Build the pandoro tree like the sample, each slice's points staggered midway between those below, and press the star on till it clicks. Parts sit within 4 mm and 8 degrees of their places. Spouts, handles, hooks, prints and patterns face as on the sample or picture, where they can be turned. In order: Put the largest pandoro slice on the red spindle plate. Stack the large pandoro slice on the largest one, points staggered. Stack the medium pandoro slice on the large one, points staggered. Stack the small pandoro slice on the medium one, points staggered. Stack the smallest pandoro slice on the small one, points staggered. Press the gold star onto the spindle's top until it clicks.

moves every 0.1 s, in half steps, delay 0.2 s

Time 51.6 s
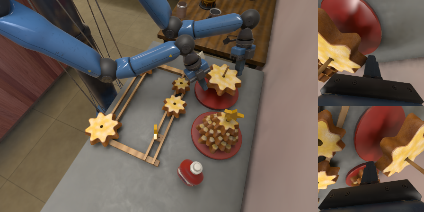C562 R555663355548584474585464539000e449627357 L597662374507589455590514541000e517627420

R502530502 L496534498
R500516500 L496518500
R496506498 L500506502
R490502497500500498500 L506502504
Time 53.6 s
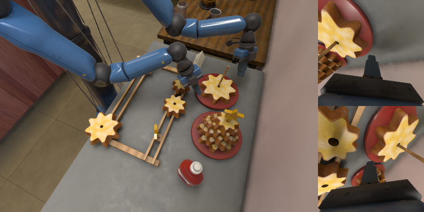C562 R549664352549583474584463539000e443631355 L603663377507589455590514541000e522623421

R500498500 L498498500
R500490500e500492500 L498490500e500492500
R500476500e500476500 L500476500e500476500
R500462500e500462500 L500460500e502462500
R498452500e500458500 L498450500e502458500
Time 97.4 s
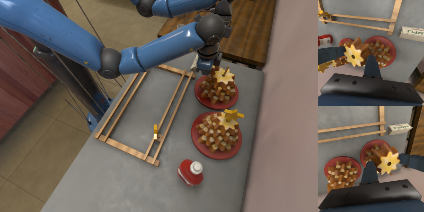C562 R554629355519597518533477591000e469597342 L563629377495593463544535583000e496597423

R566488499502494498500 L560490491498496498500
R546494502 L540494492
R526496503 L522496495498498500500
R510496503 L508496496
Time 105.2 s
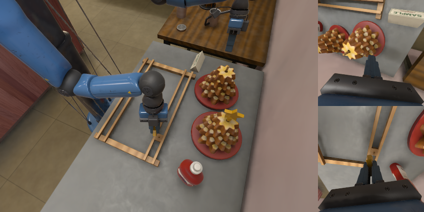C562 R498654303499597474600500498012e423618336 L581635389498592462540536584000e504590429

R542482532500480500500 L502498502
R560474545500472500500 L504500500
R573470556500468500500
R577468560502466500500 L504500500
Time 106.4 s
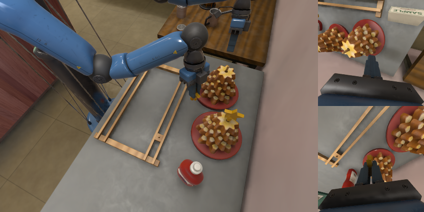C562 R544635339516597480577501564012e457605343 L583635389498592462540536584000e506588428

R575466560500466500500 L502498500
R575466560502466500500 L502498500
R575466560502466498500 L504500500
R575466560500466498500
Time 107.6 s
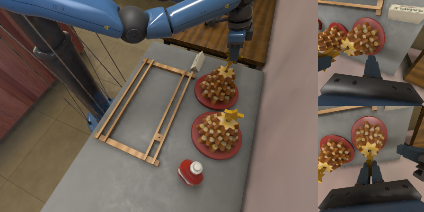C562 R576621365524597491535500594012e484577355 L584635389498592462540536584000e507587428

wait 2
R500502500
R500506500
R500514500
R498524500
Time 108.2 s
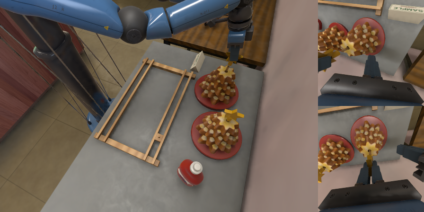C562 R576622365524597491535500594012e484577355 L584635389498592462540536584000e507587428

R498530500
R500530500
R500532500
R500528500
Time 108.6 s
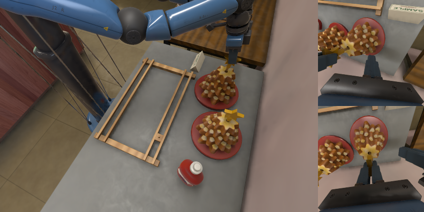C562 R576627365524597491535500594012e484578355 L584635389498592462540536584000e507587428

R498528498
R498536498
R498542498 L506504500
R498544498
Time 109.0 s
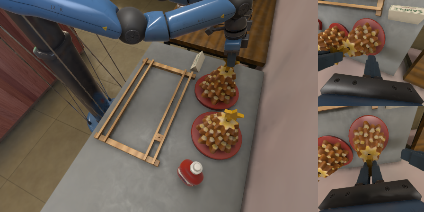C562 R576629365526596491535500594012e484577355 L583634389498592462540536584000e507587428

R498544498
hold
hold
R498550498
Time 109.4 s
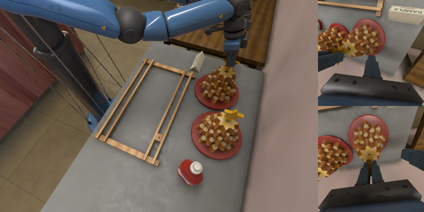C562 R576629365527596490535500594012e484578355 L583634389498592462540536584000e507587428

R498556498
R498558498
hold
R498560498
hold
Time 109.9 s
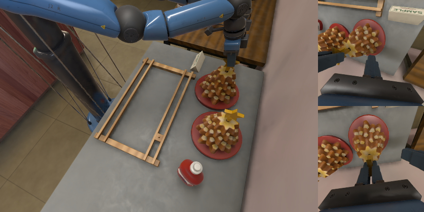C562 R576629365526596490535500594012e485577355 L583634389499592462540536584000e507587428

hold
R498536498
R498512498
R498500498
R498490498
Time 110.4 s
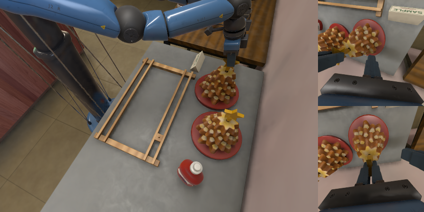C562 R576629365526596490535500594012e484578355 L583634389498592462540536584000e507587428

R496488498
hold
hold
hold
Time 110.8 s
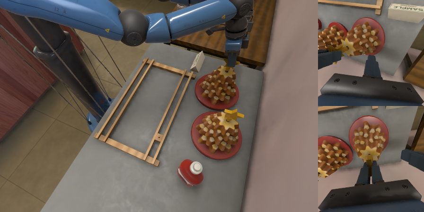C562 R577629365524597491535500594012e483579354 L585635389498592462540536584000e508587428

hold
R498498500
hold
L496498500
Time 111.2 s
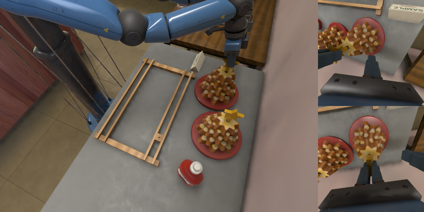C562 R576629364524597491535500594012e484578354 L585635389498592462540536584000e507587428

hold
hold
hold
R498498500
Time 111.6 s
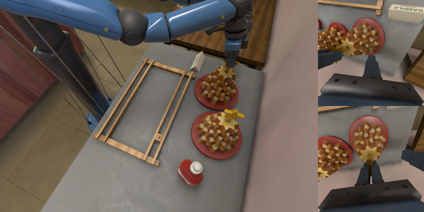C562 R576629365524597491535500594012e484578354 L584635389498592462540536584000e507587428

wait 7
R498498500500500500524
hold
hold
hold
hold
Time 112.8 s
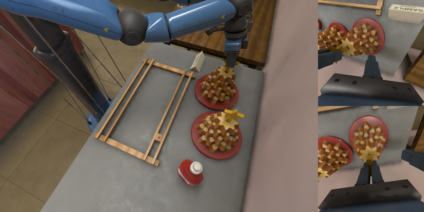C562 R576629364524597491535500594026e484578354 L584635389498592462540536584000e507587428

R500500500
hold
R500490500
R498472502
R494452504 L498498500
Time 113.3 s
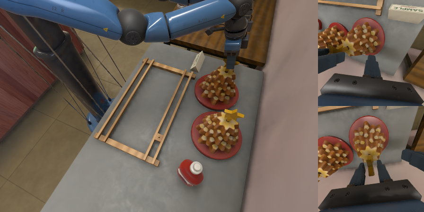C562 R576629364524597491535500594036e484578354 L584635389498592462540536584000e507587428

R488438505 L496496502500500500518
R474438505498500494500 L482488505
R454448508497500486500 L464478508500500500531
R440460511497500482500 L452472508
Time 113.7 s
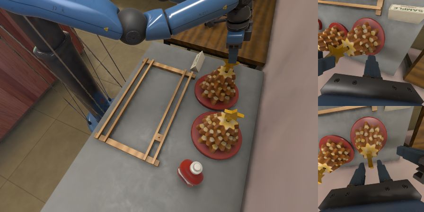C562 R575618365525596491535500594036e482580355 L584634389498592462540536584000e506588429

R442466511495500482500 L452472506500500500516
R456476506495500486500 L462478506
R472488505498500492500 L478488503
R488496503 L492494502
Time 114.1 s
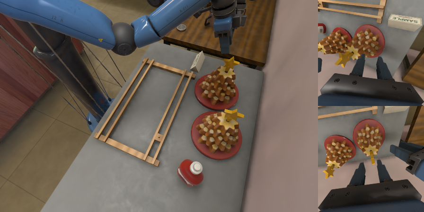C562 R563609367538592488535498594036e471592356 L574628391498592462540536584035e499595430

R498498500 L498500500
R500500500500500500500
hold
hold
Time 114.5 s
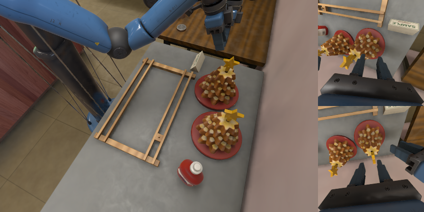C562 R561608368540591488535497594036e470594356 L572627391498592462540536584035e498596430

hold
L498498500
hold
hold
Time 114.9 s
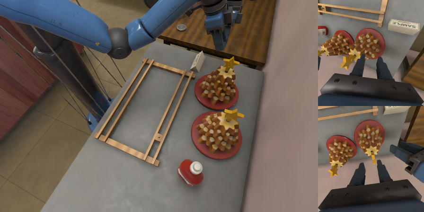C562 R560608368540591488535497594036e470594356 L572627391498592462540536584035e498596430

hold
hold
hold
hold
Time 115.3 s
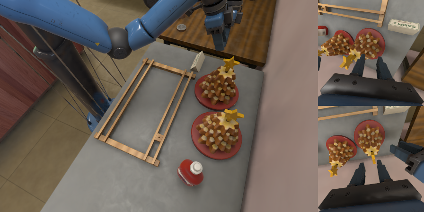C562 R560608368540591488535497594036e470594356 L572627391498592462540536584035e498596430

hold
hold
hold
hold
hold
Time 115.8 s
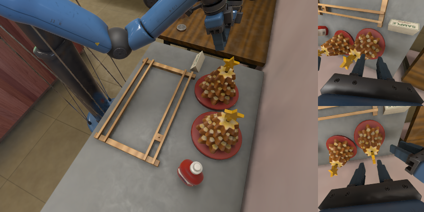C562 R560608368540591488535497594036e470594356 L572627391498592462540536584035e498596430

hold
hold
hold
hold
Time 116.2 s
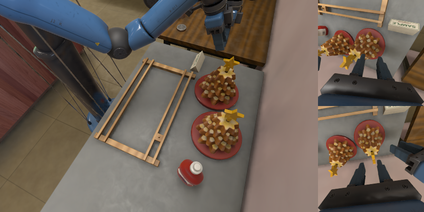C562 R560608368540591488535497594036e470594356 L572627391498592462540536584035e498596430

done
